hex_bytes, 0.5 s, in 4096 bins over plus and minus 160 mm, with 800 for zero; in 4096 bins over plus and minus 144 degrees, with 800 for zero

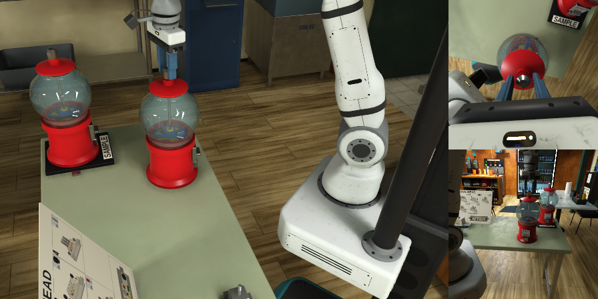R -128 506 1011, -1 100 0, -59 -1 81, 37. Base. Camera 1685, 2 60 80, 100 -4 0

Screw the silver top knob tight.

8058068088017FD4B1AA7800800800
